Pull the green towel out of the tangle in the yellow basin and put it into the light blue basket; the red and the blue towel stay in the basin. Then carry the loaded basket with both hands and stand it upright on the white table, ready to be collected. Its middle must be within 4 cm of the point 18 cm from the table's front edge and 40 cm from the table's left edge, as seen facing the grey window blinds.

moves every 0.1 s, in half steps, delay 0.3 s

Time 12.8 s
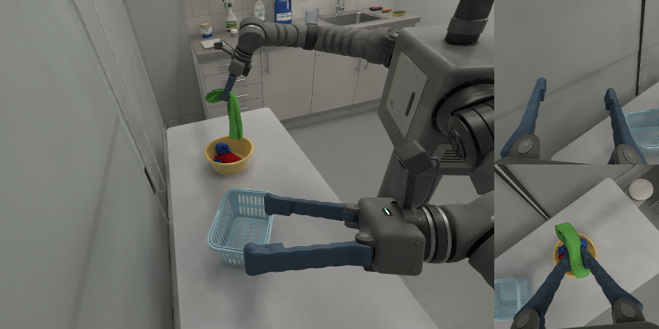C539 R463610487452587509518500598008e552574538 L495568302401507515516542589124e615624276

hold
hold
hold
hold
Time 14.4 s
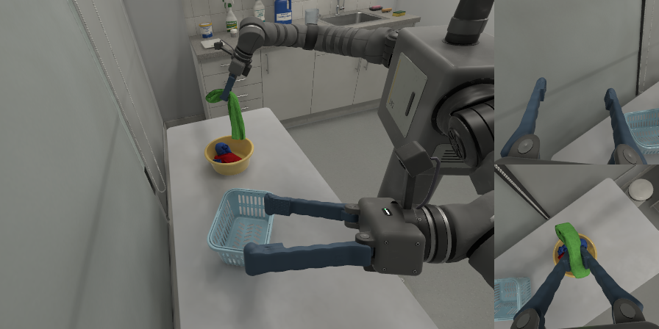C539 R463610487452587509518500598008e552574538 L495568302401507515516542589124e615624276

hold
hold
hold
hold
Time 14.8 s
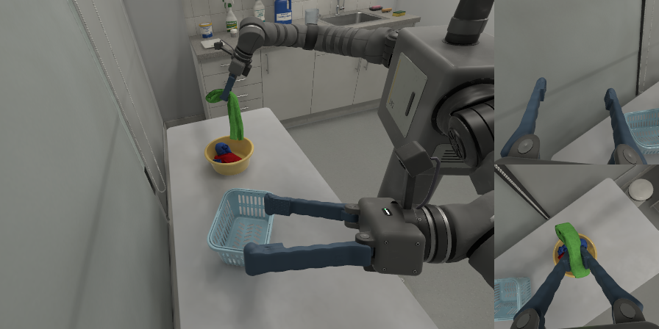C539 R463610487452587509518500598008e552574538 L495568302401507515516542589124e615624276

hold
hold
hold
hold
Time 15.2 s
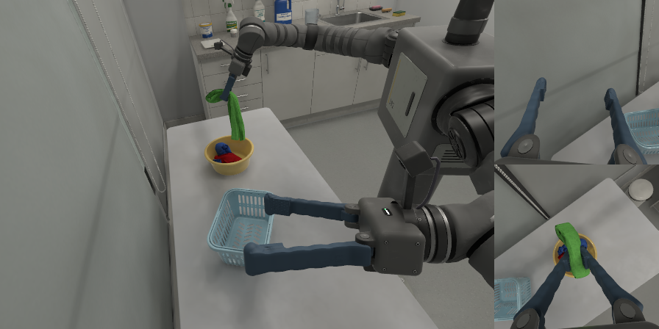C539 R463610487452587509518500598008e552574538 L495568302401507515516542589124e615624276

hold
hold
hold
hold
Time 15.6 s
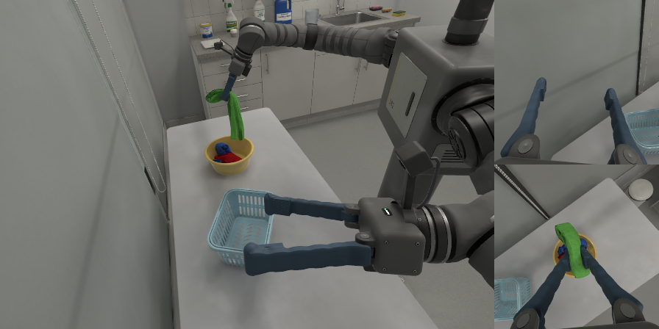C539 R463610487452587509518500598008e552574538 L495568302401507515516542589124e615624276

hold
hold
hold
hold
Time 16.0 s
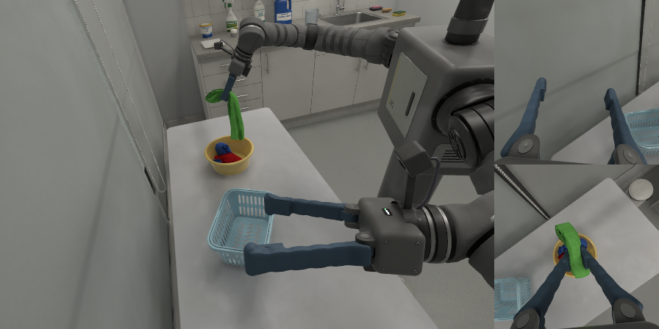C539 R463610487452587509518500598008e552574538 L495568302401507515516542589124e615624276

hold
hold
hold
hold
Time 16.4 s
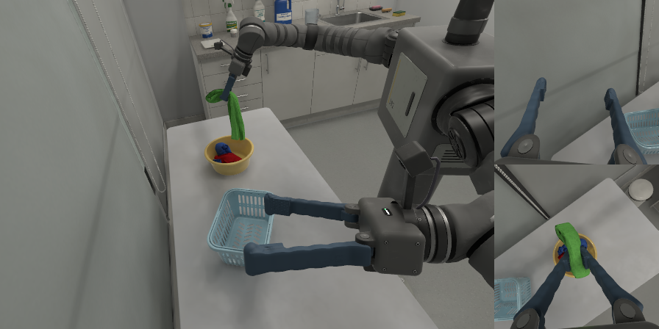C539 R463610487452587509518500598008e552574538 L495568302401507515516542589124e615624276

hold
hold
hold
hold
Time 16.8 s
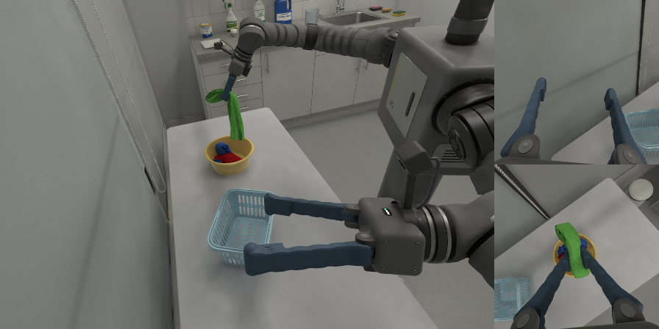C539 R463610487452587509518500598008e552574538 L495568302401507515516542589124e615624276

hold
hold
hold
hold
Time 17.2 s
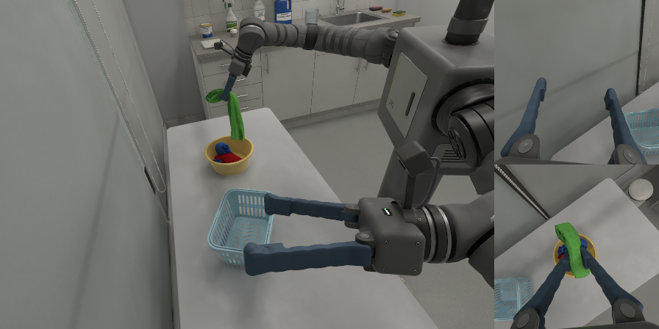C539 R463610487452587509518500598008e552574538 L495568302401507515516542589124e615624276

hold
hold
hold
hold
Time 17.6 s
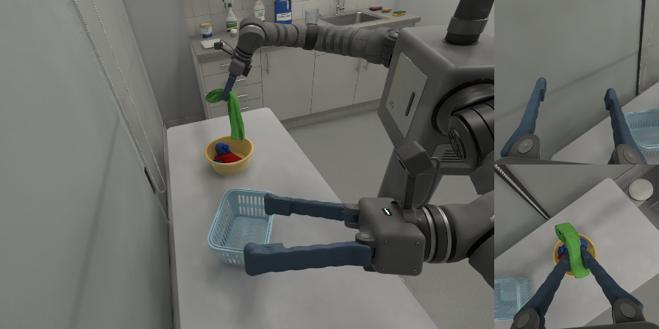C539 R463610487452587509518500598008e552574538 L495568302401507515516542589124e615624276

hold
hold
hold
R502498481500496500500
R502496459500490500500
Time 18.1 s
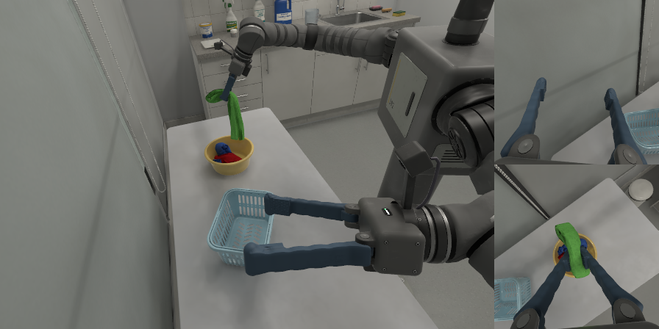C539 R463610487452587509518500598008e552574538 L495568302401507515516542589124e615624276

R505492429501484502500
R507490405501478502500
R510488388499474503500
R513488376499472503500
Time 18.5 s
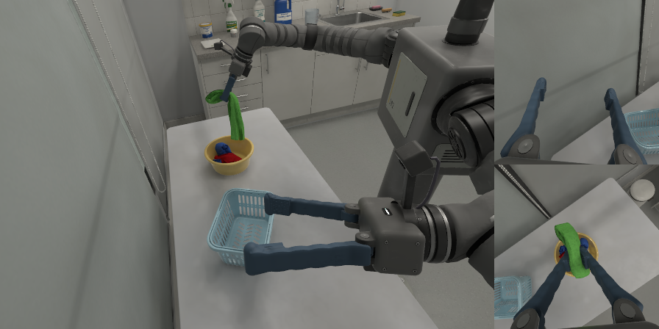C539 R463610485452587508517500599008e551574537 L495568302401507515516542589124e615624276

R513488371499470503500
R512490370499470503500
R512492370497470504500
R512494370497470504500
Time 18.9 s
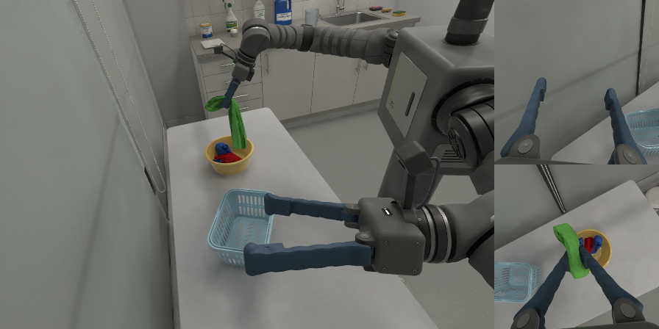C539 R465608468450587501503500600008e545573531 L495568302401507515516542589124e615624276

R512494370499470503500
R512496370499470503500
R514498369499470503500
R514500369497470504500
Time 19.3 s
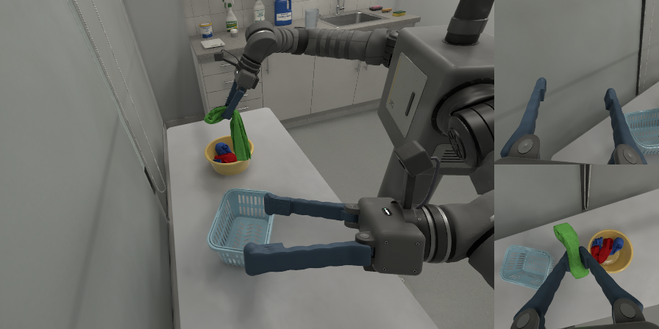C539 R468606442449586490483501598007e537573520 L495568302401507515516542589124e615624276

R512498370497470504500
R513500371497470504500e469512417
R513500371499470503500e472512416
R515500370499470503500
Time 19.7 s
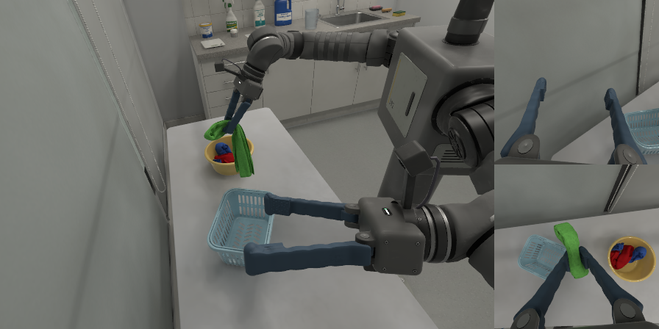C539 R471606421450585482467500594007e530572507 L495568302401507515516542589124e615624276

R513498380497472504500
R512498396497476504500
R509500422499480503500
R506500444499486503500
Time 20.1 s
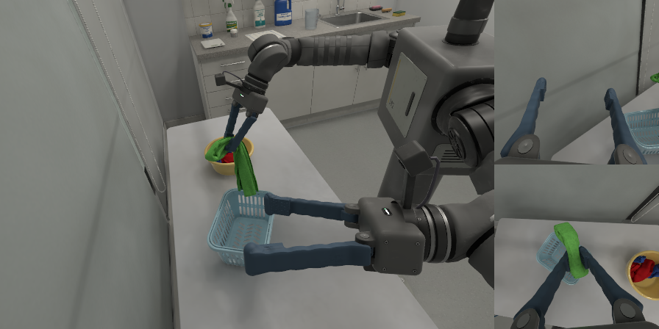C539 R474606394454584472448500585007e525574491 L495568302401507515516542589124e615624276

R503500470
hold
R501500497
hold
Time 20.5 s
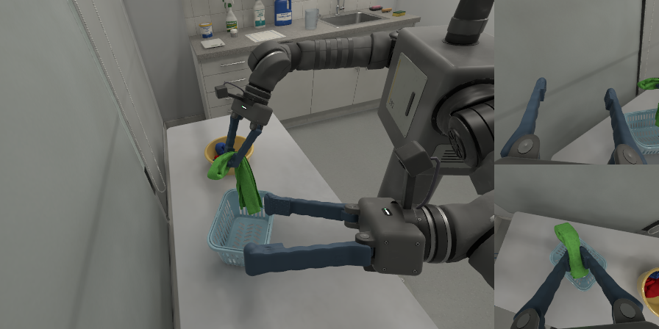C539 R476606378456583465437500578007e523574480 L495568302401507515516542589124e615624276

hold
hold
hold
hold
